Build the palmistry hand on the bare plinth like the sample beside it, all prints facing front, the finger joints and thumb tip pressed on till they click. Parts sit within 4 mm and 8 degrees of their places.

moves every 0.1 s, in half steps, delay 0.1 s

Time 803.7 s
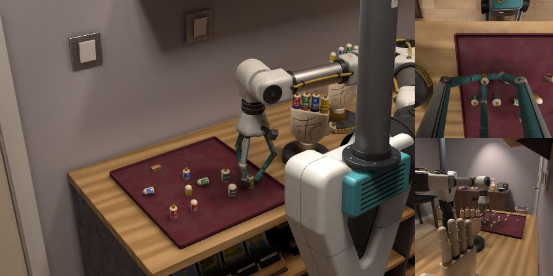C530 R528712563500600500400500493018t500485699i514508700m486508700e619632569

Rt500507497i490494496m510494496
Rt500514494i481489492m519489492
Rt500518493i476487489m524486489
Ri476487489m524487489
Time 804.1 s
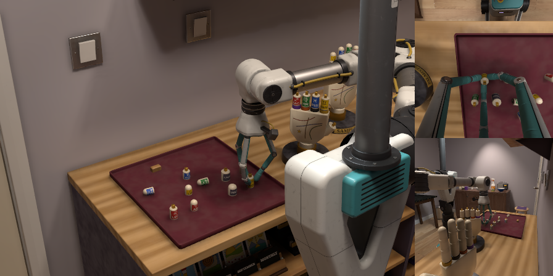C530 R528712563500600500400500493014t500488698i513507699m488507699e619632569

hold
hold
R499472498t500515494m524488489
R503446501
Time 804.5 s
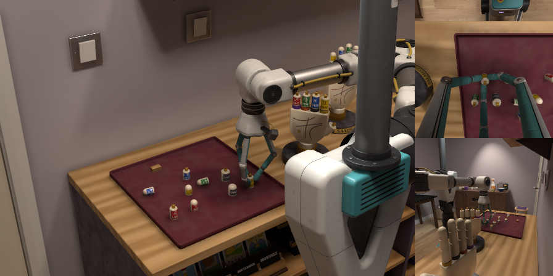C530 R528712563500600500400500493013t500489698i513507699m488506699e619632569

R517414512500510500500
R535396525500522500500
R553388540500534500500
R566386552499544498500
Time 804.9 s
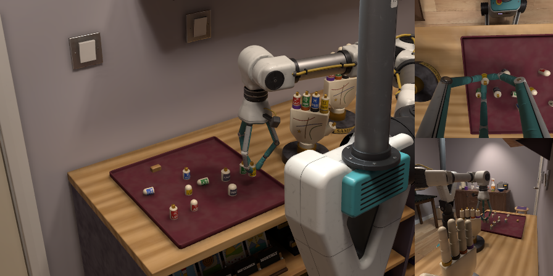C530 R530701565500600500400500497013t500489698i513507699m488507699e622628568

R573388558499548498500e566462476
R575390561499550498500e564466475
R578390562500550500500m524489489e558464473
R578390562500550500500
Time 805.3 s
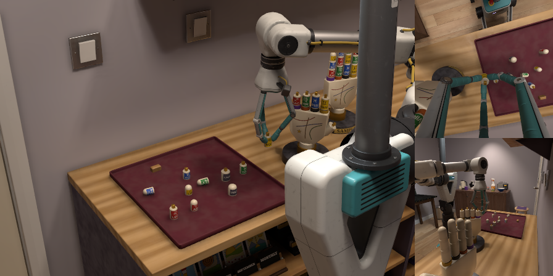C530 R541684574500600500402500522013t500489698i513507699m488507699e632622565

R578390562502552499500
R578390562501552497500
R580394563501552497500
R581398565499550498500
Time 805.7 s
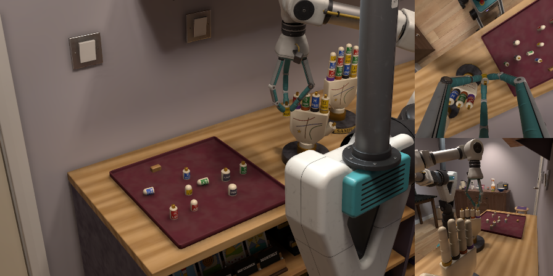C530 R554667584500600500412500548013t500489698i513507699m488507699e640617561

R586410569500548500500
R585424567500546500500
R572456556502538499500
R553486540501528497500t500514495i475487489m525489489
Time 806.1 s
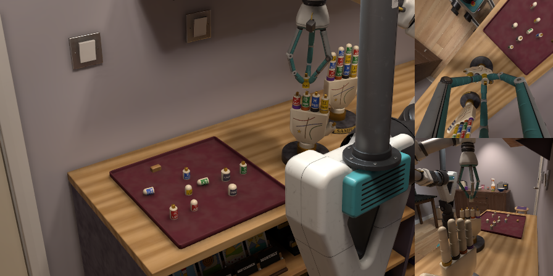C530 R567652595499600499429500570013t500489698i513507699m488507699e644615558

R530502521
R513504509
R503500501502502499500
hold
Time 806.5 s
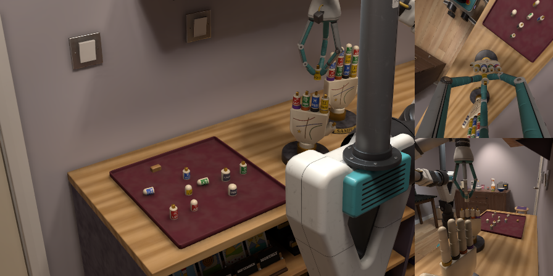C530 R575651601500600499438501578013t500489698i513507699m488507699e646616557

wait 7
Ri475488489m525490489
hold
hold
R499510485504496504500
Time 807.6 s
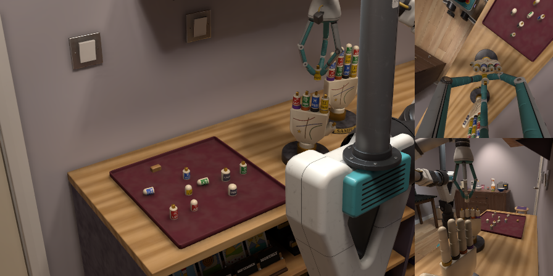C530 R575651601500600500438500578013t500489698i513508699m489507699e646616557

R498524474509494509500
R501536475509494509500
R500536482t500513496i474488489e533516481
R498532492
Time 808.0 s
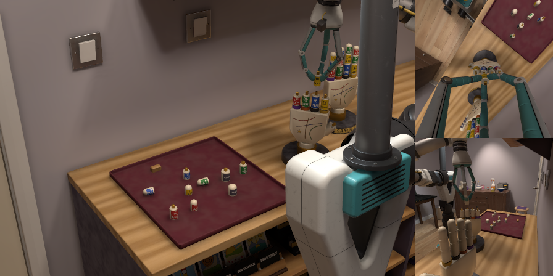C530 R574655598497600504436495577013t500489698i513508699m489507699e650618555

R497526495
R500524496
R500524496
R500530496
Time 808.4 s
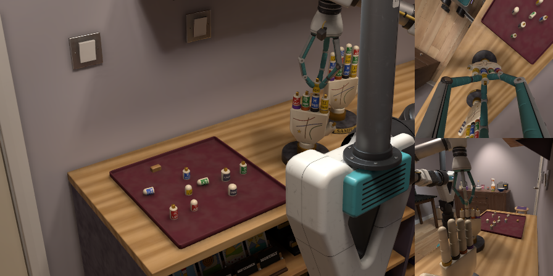C530 R574659598496600504436494576013t500489698i513507699m489507699e652619554

R499534498
R499532498
Rt500516494i477486490m522487491
R499514498
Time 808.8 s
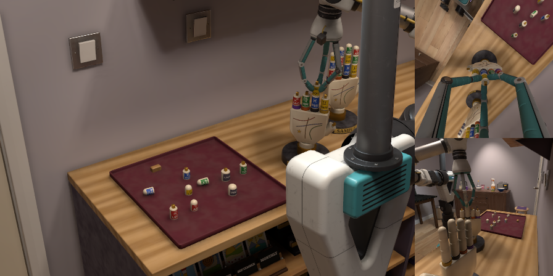C530 R574662598496600505436493576013t500490698i513508699m488507698e653620554

R499508498
R499502498
R499498498
hold
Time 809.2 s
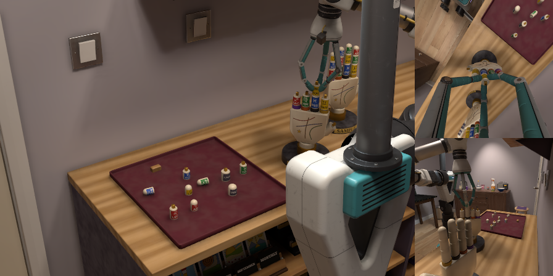C530 R574661598496600504436494576013t500490697i513508699m488507698e653620554

R501498497500500500500
R500500496
hold
hold
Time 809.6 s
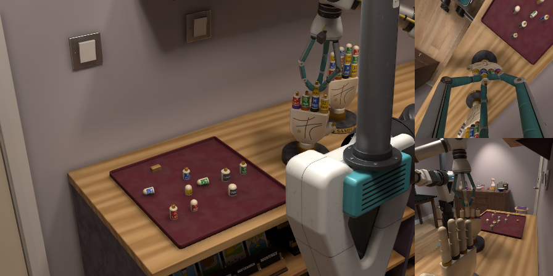C530 R574661598496600504436494576013t500490698i513508699m488507698e653620554

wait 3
Rt500508498i488493496m512493496
Rt500501500i500500501m500500501
Rt500499500i501500500m499500500
Rt500499500i501500500m499501500
Rt500498499i501501499m499501499
Rt500497500i502501500m498501500
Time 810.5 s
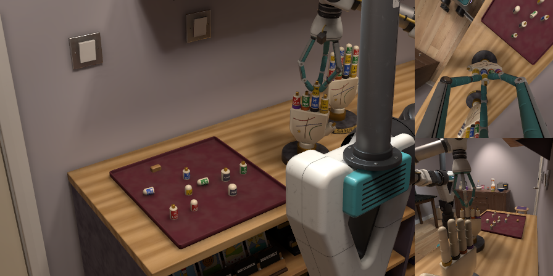C530 R574661598496600504436494576017t500488698i515509699m486508699e653620554

Rt500497500i503502500m498501500
Rt500497500i502501500
Rt500496501m499501500
Rt500496501m499501500
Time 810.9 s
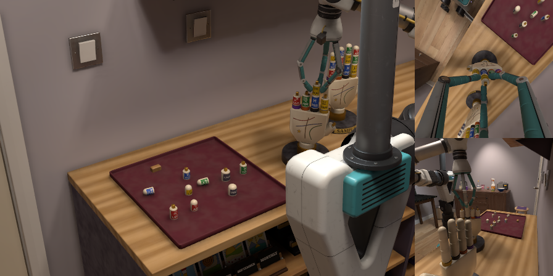C530 R574662598496600504436494576023t500484698i517510699m484509699e653620554

R498484496t500497501i501500500m499501500
R498462496t500498501
R480450483502496499500m499501501
R452454461501492497500
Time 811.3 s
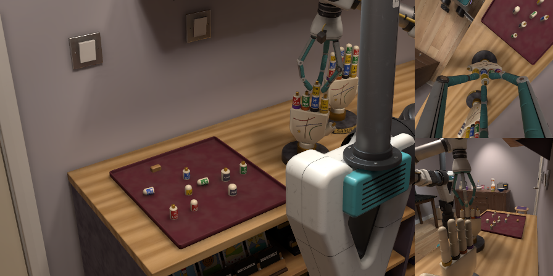C530 R574660598496600504436494576027t500480699i518510699m483510699e653620554

R421476439499486498500t500499500
R401500426499484498500e448478526
R393522419499482498500e444484527
R389534416499480498500e440486527
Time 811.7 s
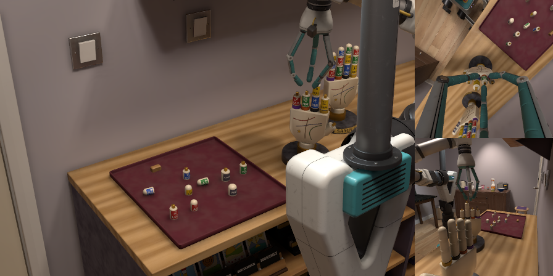C530 R564655591496600504431495573029t500479699i518510699m482511700e646616557

R389542415499480498500e435488527
R389546415497480499500
R391550415497480499500
R394552416497480499500
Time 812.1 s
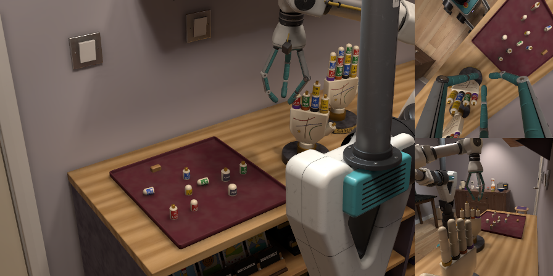C530 R546661578498600504424496565029t500479699i518510699m482511700e635613562

R395554418499480498500
R393556419500480500500
R393556419500480500500e401504520
R392556417498480501500
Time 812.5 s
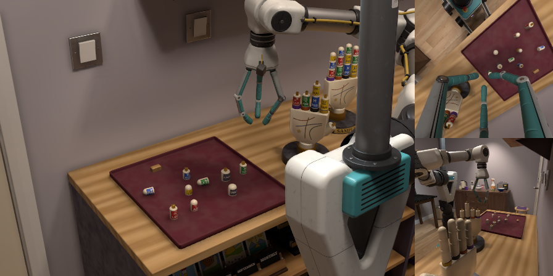C530 R529670566499600503417497556029t500479699i518510699m482511700e620613567

R393556419498480501500
R393556419497480499500
R395558418497480499500
R395556418499480498500e383522498
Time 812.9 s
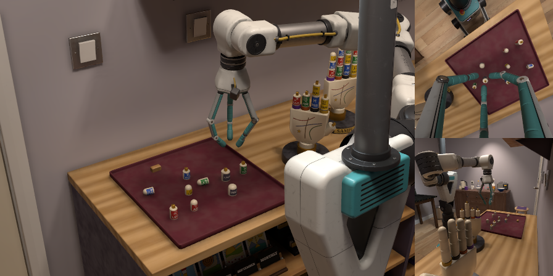C530 R512680554499600502411498546029t500479699i518510699m482511700e602614570

R395556418500480500500e381520490
R393556419500480500500e380522483
R395556418498482501500e382526478
R398556421498482501500
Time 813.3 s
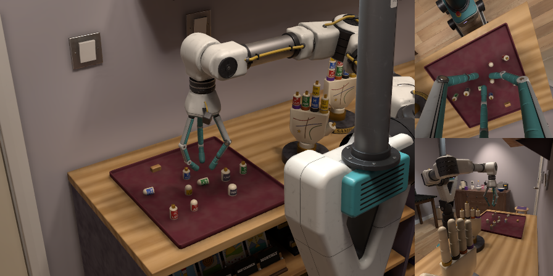C530 R495689541500600501407500536029t500479699i518510699m482511700e582617569

R414554433498484501500
R438552452
R465544470
R485528487501496502500
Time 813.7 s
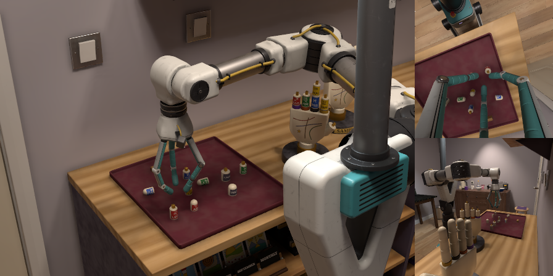C530 R480698530501600500404501528029t500479699i518510699m482511700e565622565

hold
hold
hold
hold
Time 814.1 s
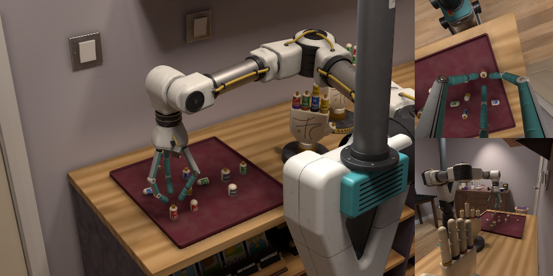C530 R478702529500600500403500526029t500479699i518510699m482511700e563624564

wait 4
R500512496500502500500t500499500i501501500m499500499
R500528496
R502544495m499500500
R501548497
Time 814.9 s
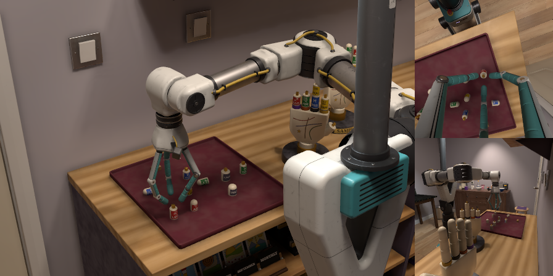C530 R478703529500600500404500527030t500478699i519511699m481511699e563625564

R501544497
R501534497
hold
R501510497
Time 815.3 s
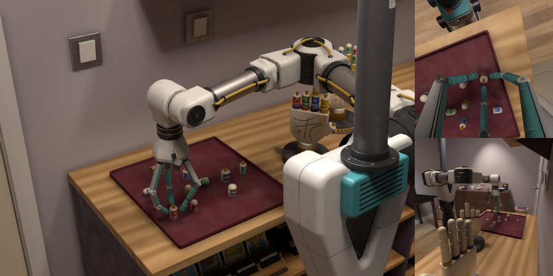C530 R478711529500600500404500527031t500478699i519511699m481511700e563630565

hold
hold
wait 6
Rt500505500i496497500m505497500
Rt500510500i491495500m509495500
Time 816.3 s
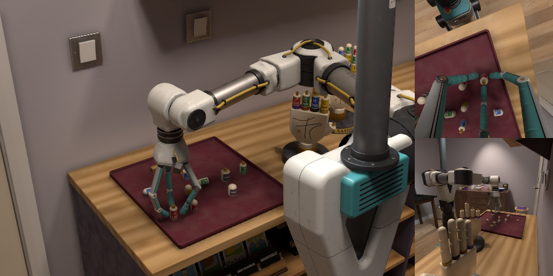C530 R478712529500600500404500527031t500478699i519511699m481511700e563631565

Rt500505499i495497499m506497498
Rt500501500i500500501m501499500
Rt500504498i495497498m506497498
Rt500512496i486492495m515491495
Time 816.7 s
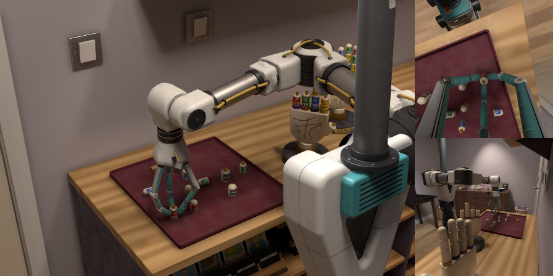C530 R478712529500600500404500527018t500484699i514508699m487508699e563630565

Rt500519493i477487490m523487490
Rt500519494i477486490m524486490
Rt500518494
Rt500517494m523486489
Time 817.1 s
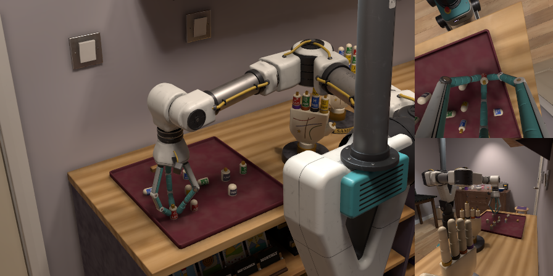C530 R478712529500600500404500527013t500487698i512507699m489507699e563630565

Ri477486490
hold
hold
R502474499e502482499
R505450502500502500500
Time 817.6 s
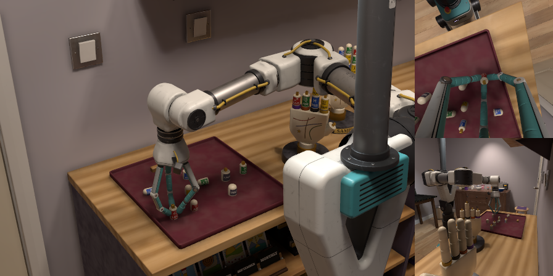C530 R478712529500600500404500527013t500487698i512507699m489507699e563630565

R522422518500508500500
R546412535500516500500
R569410558500524500500
R586418571499528498500
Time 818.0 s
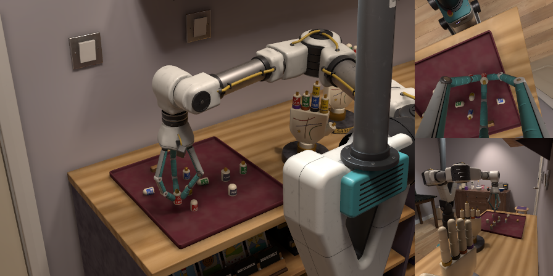C530 R483701533500600500405500532013t500487698i512507699m489507699e567625566

R594424578499530498500e612464523
R599428578499530498500e618462517
R599428578502532499500
R600428580502532499500
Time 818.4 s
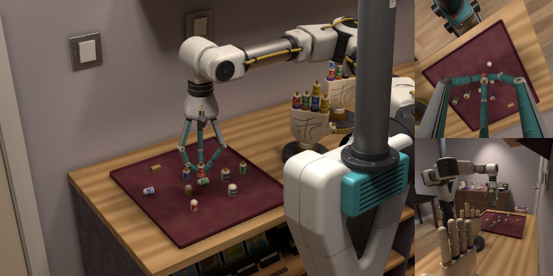C530 R498689545500600500412500547013t500487698i512507699m489507699e584619569

R600428580502532499500
R598428581499532498500
R597428579499532498500
R597428579499532498500e598484487
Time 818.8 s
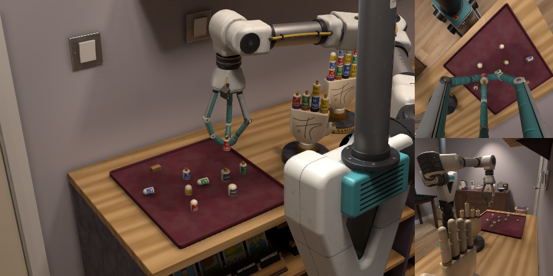C530 R514678558499600500421500562013t500487698i512507699m489507699e603614570

R600428580501532497500e595484484
R600428580502532499500e592484479
R600430580502532499500
R598432581500532500500
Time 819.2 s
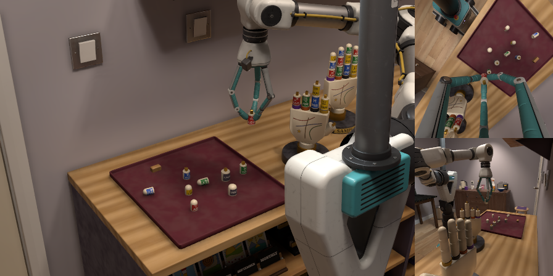C530 R530667571500600500434500575013t500487698i512507699m489507699e618612567

R601432582499532498500
R603436581499530498500
R604444585501530497500e561502479
R605452586502532499500e556502479
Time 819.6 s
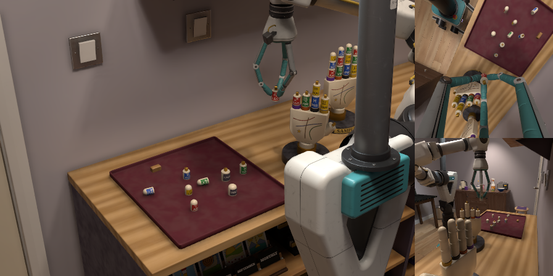C530 R546657585499600499448500585013t500487698i512507699m489507699e630611564

R604456585502532499500e548500481
R599464578502530499500
R580484563501522497500
R554504542502516499500
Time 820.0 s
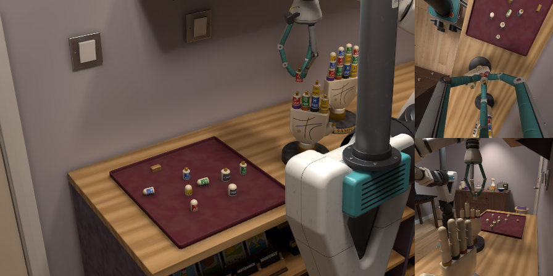C530 R563650598499600499463500593013t500487698i512507699m489507699e639611560

R530512521
hold
hold
hold
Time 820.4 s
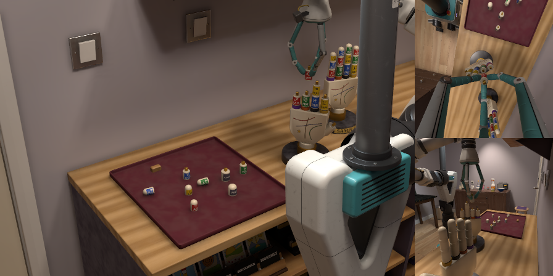C530 R569652603500600500468500595013t500487698i512507699m489507699e642613559

hold
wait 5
Rt500516495i477487490m524486489
hold
hold
